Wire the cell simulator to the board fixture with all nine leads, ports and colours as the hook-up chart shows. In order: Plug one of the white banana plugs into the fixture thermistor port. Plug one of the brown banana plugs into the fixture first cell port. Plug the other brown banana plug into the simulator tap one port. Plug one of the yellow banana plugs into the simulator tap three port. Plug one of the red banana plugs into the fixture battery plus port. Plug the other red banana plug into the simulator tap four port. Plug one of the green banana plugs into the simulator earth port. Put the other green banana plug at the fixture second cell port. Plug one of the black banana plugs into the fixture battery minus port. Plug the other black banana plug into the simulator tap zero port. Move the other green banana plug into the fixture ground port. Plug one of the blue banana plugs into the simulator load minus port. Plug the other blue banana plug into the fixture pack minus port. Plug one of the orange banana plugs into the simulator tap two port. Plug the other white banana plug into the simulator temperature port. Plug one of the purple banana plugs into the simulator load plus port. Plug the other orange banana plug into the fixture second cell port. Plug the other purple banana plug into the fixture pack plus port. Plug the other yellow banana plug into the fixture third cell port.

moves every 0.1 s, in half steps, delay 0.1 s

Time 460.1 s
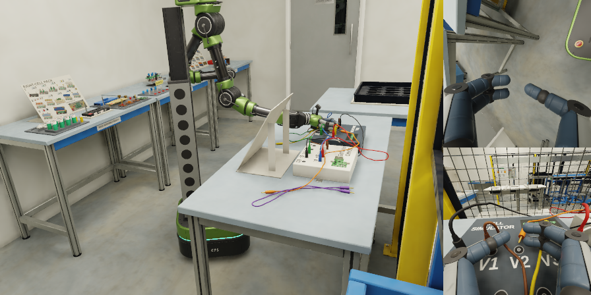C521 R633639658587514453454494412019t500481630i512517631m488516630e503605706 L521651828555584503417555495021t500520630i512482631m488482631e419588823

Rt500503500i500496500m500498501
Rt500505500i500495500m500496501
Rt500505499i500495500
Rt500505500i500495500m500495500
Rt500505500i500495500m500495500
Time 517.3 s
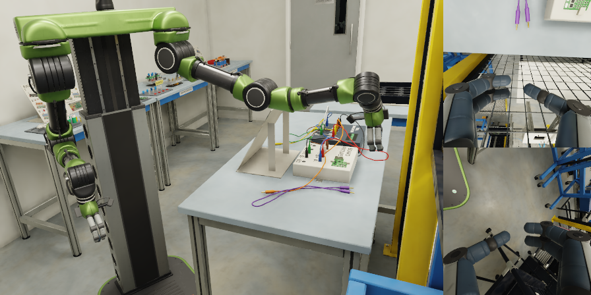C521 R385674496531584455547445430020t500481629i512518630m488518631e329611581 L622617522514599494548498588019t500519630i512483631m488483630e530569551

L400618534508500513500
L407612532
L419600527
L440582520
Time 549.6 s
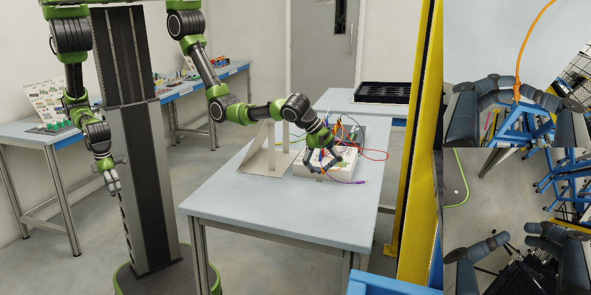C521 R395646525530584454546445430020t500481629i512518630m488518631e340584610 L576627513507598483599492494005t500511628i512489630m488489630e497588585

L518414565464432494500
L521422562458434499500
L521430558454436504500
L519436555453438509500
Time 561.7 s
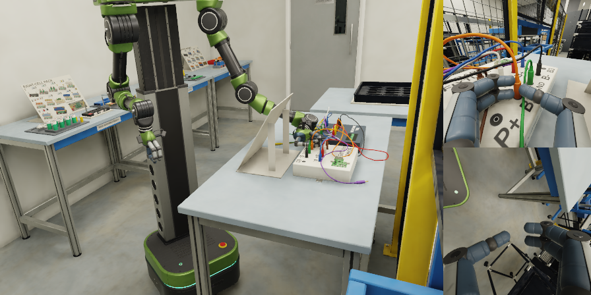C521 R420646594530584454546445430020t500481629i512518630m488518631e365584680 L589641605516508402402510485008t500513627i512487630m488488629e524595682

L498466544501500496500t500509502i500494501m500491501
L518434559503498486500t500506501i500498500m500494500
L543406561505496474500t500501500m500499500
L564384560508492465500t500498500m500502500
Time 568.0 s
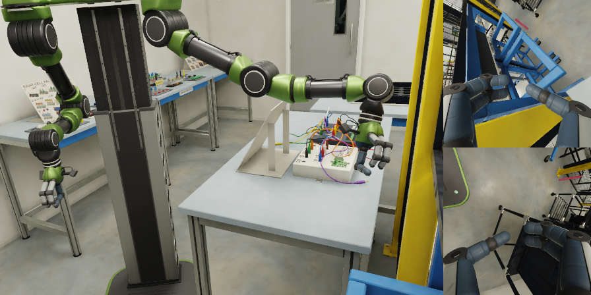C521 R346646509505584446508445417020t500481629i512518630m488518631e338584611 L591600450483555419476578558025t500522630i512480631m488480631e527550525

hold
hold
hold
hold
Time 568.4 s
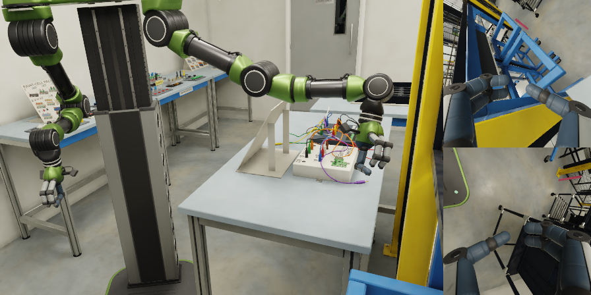C521 R346646509505584446508445417020t500481629i512518630m488518631e338584611 L591600451483555418476578558025t500522630i512480631m488480631e527550525

R497504501 L497502503
R497514501e497516501 L497512503e502514501
R497530501e497532501 L497528503e502530501
R497546501e498546499 L497544503e502544501
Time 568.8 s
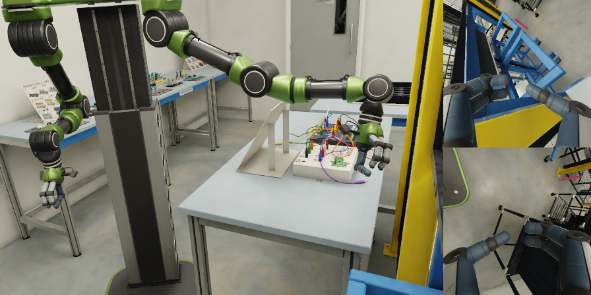C521 R346648509505584446508445417020t500481629i512518630m488518631e338584611 L591602451483555419476578558025t500522630i512480631m488480631e527551525

R497558501e498550499 L497556501e503544499
R499562502e498550499 L497558501e503544499
R499556504e497550501 L497552501e503546499
R499552504e497550501 L497550503e502548501
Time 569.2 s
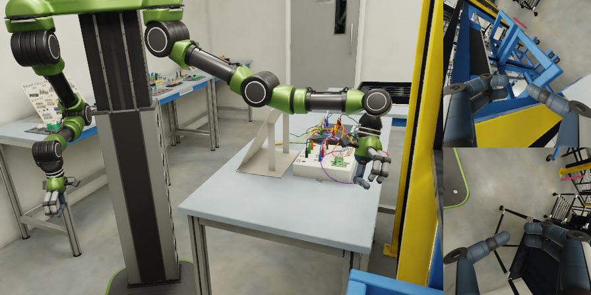C521 R346658509505584446508445417020t500481629i512518630m488518631e338592611 L591612451483555419476578558025t500522630i512480631m488480631e528558525

R497548503e497550501 L497544503e502550501
R497548501e498552499 L497546503e502548501
R497548501e498552499 L497546501e502548501
R497552501e498552499 L497550501e502548501
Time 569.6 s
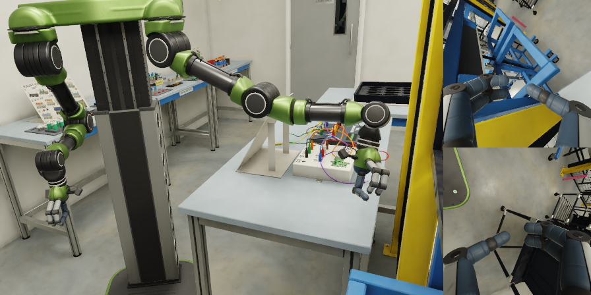C521 R346666510505584446508445417020t500481629i512518630m488518631e338601611 L591620451483555419476578558025t500522630i512480631m488480631e528567525

R497552501e498552499 L497548501e502550501
R497552501e498552499 L497548501e500550500
R497550501e498552499 L497546503e500550500
R497546501e498550499 L497544503e500550500
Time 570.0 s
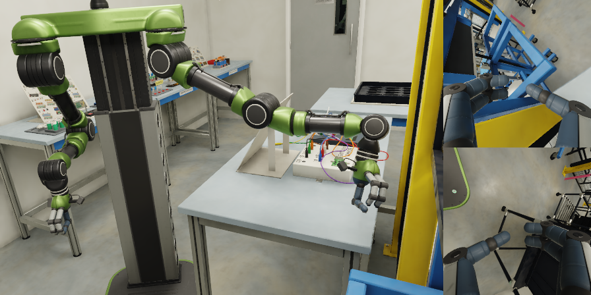C521 R346675509505584446508445417020t500481629i512518630m488518631e338610611 L591629451483555418476578558025t500522630i512480631m488480631e528576525

R497536501e497550501 L497534503e500550500
Le500534500
R499508502
hold
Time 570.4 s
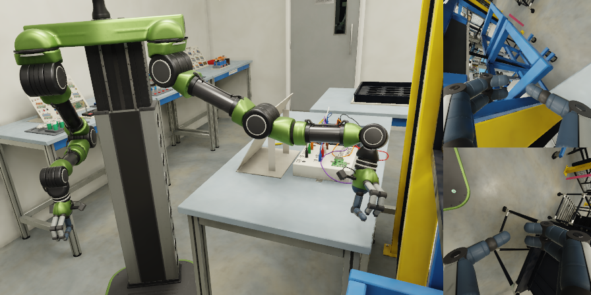C521 R346681509505584446508445417020t500481629i512518630m488518631e338618611 L591635451483555419476578558025t500522630i512480631m488480631e527585525

hold
hold
hold
L503490522503502499500
R497500501 L512482546508504496500
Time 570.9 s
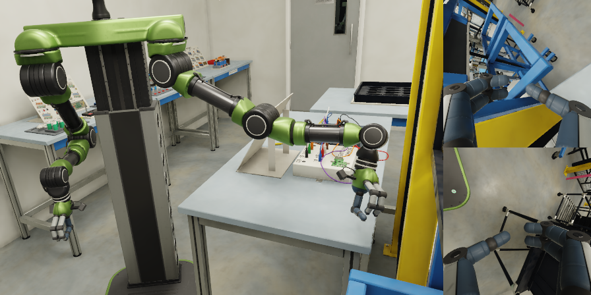C521 R346681509505584446508445417020t500481629i512518630m488518631e337618611 L591635451483555419476578558025t500522630i512480631m488480631e527585525

L521478581514508490500
L529480607520512486500
L533484625527516484500
L537488633532518481500
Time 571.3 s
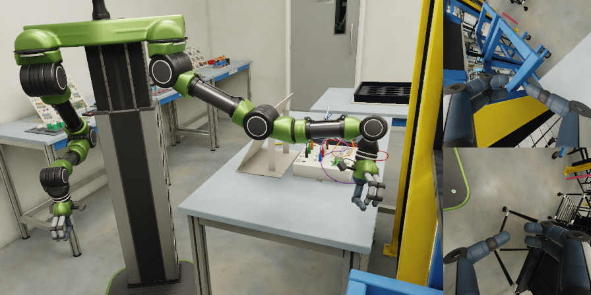C521 R346681509505584446508445417020t500481629i512518630m488518631e338618611 L594632462482562423482574564025t500522630i512480631m488480631e528587529

L537494633537520479500
L537498633537522477500
L534502630540522476500
L534504630540522476500
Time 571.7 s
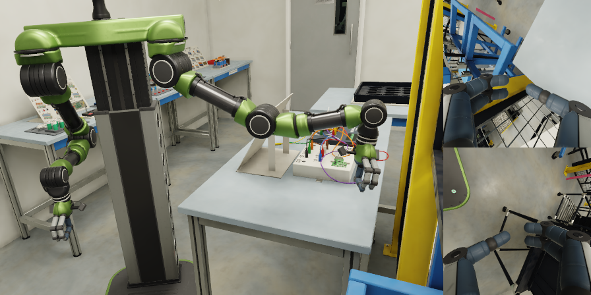C521 R346681510505584446508445417020t500481629i512518630m488518631e338618611 L601632485483577439498562579025t500522630i512480630m488480631e530588535

L532508629542522476500
L534510630542522476500
L534516630540524476500
L536520630540522476500
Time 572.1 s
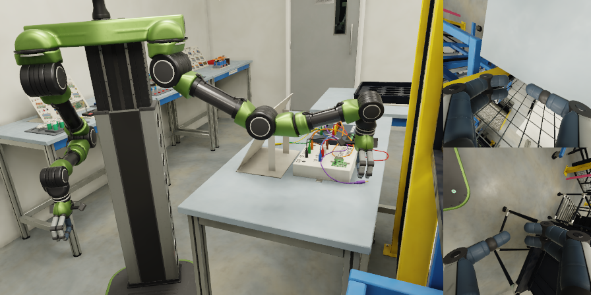C521 R346681509505584446508445417020t500481629i512518630m488518631e338618611 L607633508488591461516540590025t500522630i512480630m488480631e529591539

L536526630537522477500
L534532630535520478500
L532540618529516482500
L527546600524512485500
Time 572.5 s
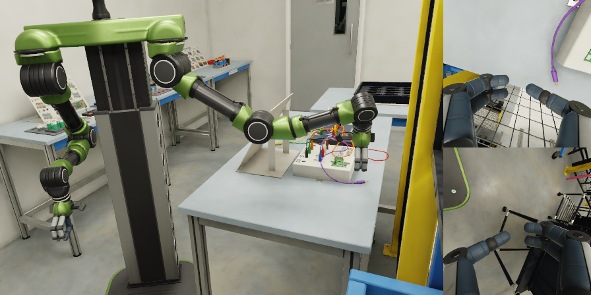C521 R346681509505584446508445417020t500481629i512518630m488518631e338618611 L614638531497599483532517593025t500522630i512480630m488480631e527597544

L517550569516508491500
L510546539
L502532518503502497500
hold
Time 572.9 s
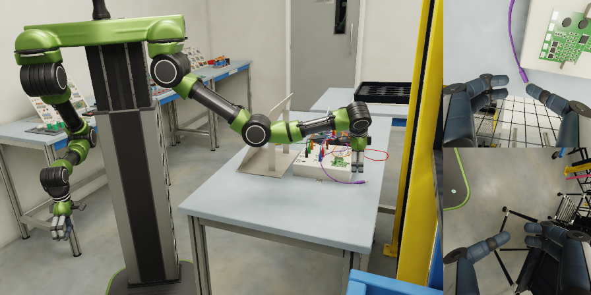C521 R346681510505584446508445417020t500481629i512518630m488518631e338618611 L618646545503600494538505592025t500522630i512480630m488480631e525601549

hold
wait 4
L498498499
hold
hold
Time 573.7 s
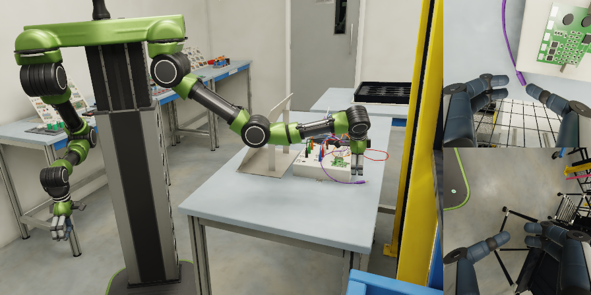C521 R346681510505584446508445417020t500481629i512518630m488518631e338618611 L618648546504600494539504592025t500522630i512480630m488480631e525602549

L504518501502496501500t500498499i500501500m500501500
L508538503502490501500t500496498i500503499m500503499
L511550506502486501500t500498499i500501500m500501500
L509548505501486498500t500500501
L505536504t500501501
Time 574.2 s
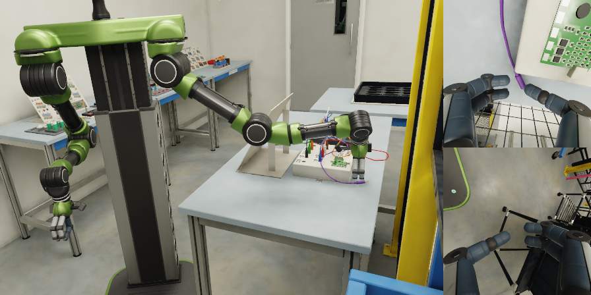C521 R346681510505584446508445417020t500481629i512518630m488518631e338618611 L619654546503600495534503594020t500519628i512482630m488481630e526599549

L501526503
L497514501
L498508499
L496502488
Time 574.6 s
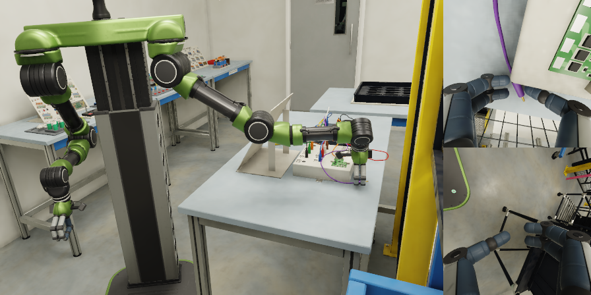C521 R346681510505584446508445417020t500481629i512518630m488518631e338618611 L620659546504600496531503595022t500520629i512481630m488481630e528598548

L492500474
L491498465
L489500465
L490502473
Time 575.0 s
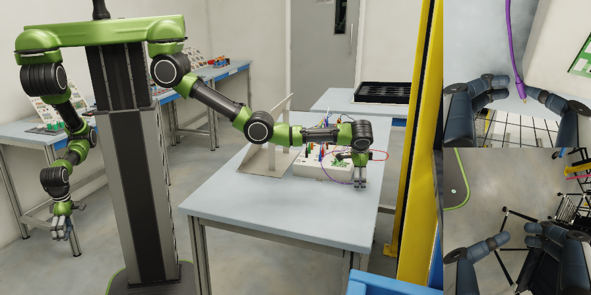C521 R346681510505584446508445417020t500481629i512518630m488518631e338618611 L619660543504600496531503595022t500520629i512481630m488481630e527598547

L493504483
L496508492
L497510497
Lt500501501
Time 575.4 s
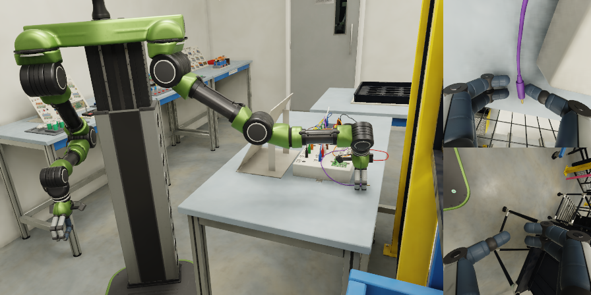C521 R346681510505584446508445417020t500481629i512518630m488518631e338618611 L619660539504600496531503595021t500520629i512481630m488481630e527598545

hold
hold
Lt500497501i500505500m500505500
hold
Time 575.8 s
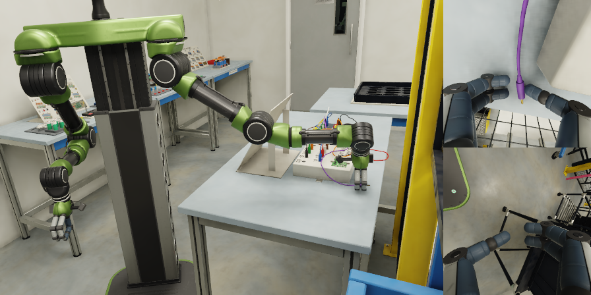C521 R346681510505584445508445417020t500481629i512518630m488518631e337618611 L619660539505600496531502595021t500519628i512481630m488481630e527597545

Lt500497501i500505500m500505500
L496508499t500497501i500505500m500505500
Lt500497502i500505500m500505500
Lt500497502i500505500m500505500
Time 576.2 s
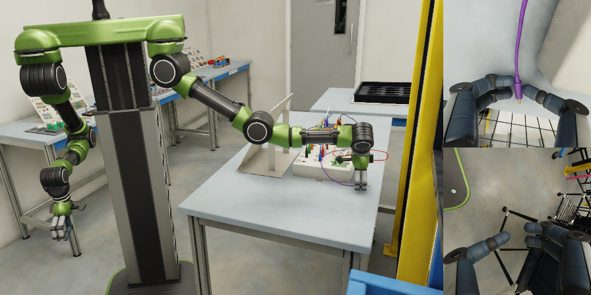C521 R346681510505584445508445417020t500481629i512518630m488518631e337618611 L619661539505600496531503595010t500515628i512487630m488487631e527597545

Lt500503502i500499500m500505500
Lt500501501i500501500m500501500
Lt500497499i500503498m500502498
Lt500494497i500506497m500504497
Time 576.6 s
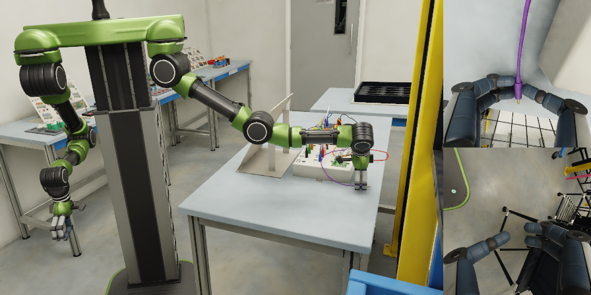C521 R346681510505584446508445417020t500481629i512518630m488518631e337618611 L619660539505600496531503595008t500515628i512488631m488490631e527597545

Lt500492496i500507496m500505496
Li500506497m500505497
hold
Lt500494498
hold
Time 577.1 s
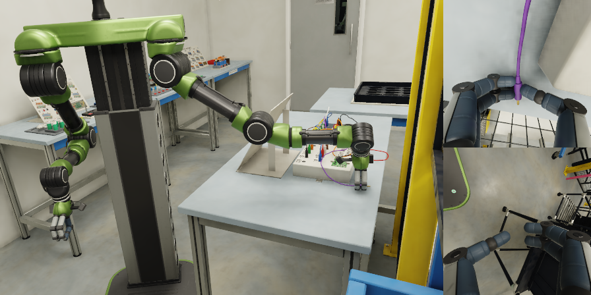C521 R346681510505584446508445417020t500481629i512518630m488518631e338618611 L619661539504600496531503595005t500513627i512489630m488491630e527598545

hold
R498496499 L497502501
R498486499e498488499 L497492501e502486501
R500472500e498472499 L497476501e502470501
R499456502e497456501 L497456501e502454501
R497442501e497448501 L497438501t500497498i500505498m500503498e500448500
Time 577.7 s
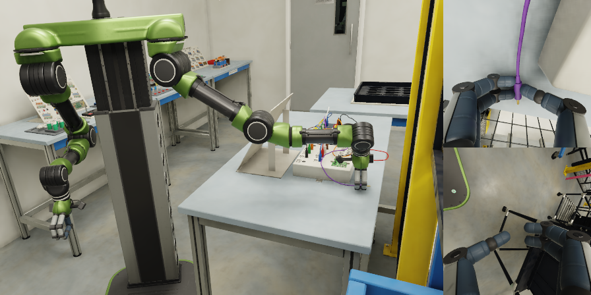C521 R346679509505584446508445417020t500481629i512518630m488518631e338617611 L619660539504600496531503595005t500512627i512489630m488491630e527596545

R496436501e499446502 L497432503e500446500
R497440501e498446499 L497438501e502444501
R497444501e498448499 L497442501e502444501
R499448502e496448499 L497446501e502444501
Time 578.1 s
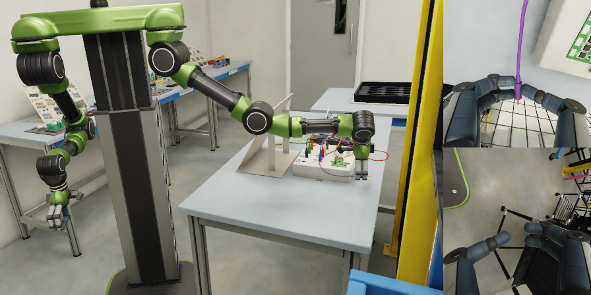C521 R346668509505584445508445417020t500481629i512518630m488518631e338608611 L618649539504600496531503595006t500513628i512490630m488491630e527587545

R497448501e498448499 L497446501e502444501
R497448501e498448499 L497446501e502444501
R497450501e498448499 L497446501e502444501
R497450501e496448499 L497446501e502444501
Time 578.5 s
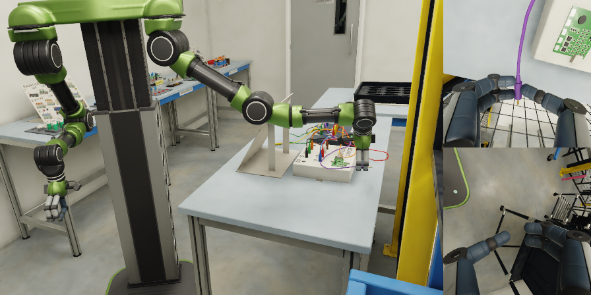C521 R346659510505584446508445417020t500481629i512518630m488518631e338598611 L619640539504600496531503595006t500513628i512490630m488491630e527578545

R497450501e496448499 L497446501e502444501
R498456499e496448499 L497454501e503444499
R498468499e496456499 L497466501e503452499
hold
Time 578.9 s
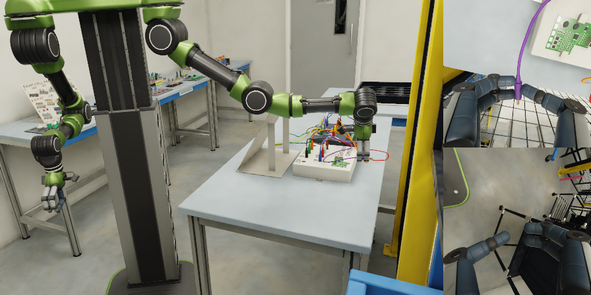C521 R346651510505584446508445417020t500481629i512518630m488518631e338589611 L619631539504600496531503595006t500513628i512490630m488491630e527569545

R497494501
hold
hold
hold
L496486501497494497500
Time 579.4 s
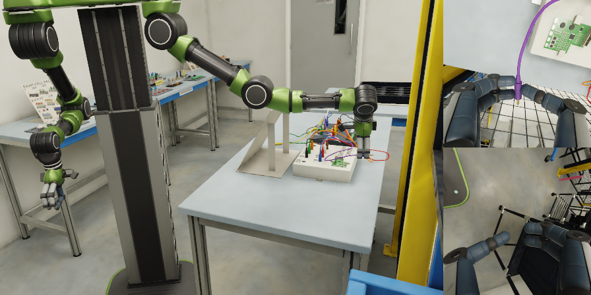C521 R346649510505584446508445417020t500481629i512518630m488518631e338586611 L619629539504600496531503595006t500513628i512490630m488491630e527565545

L494474500492486493500
L487454500482474483500
L480436502474464476500
L472420503467458468500
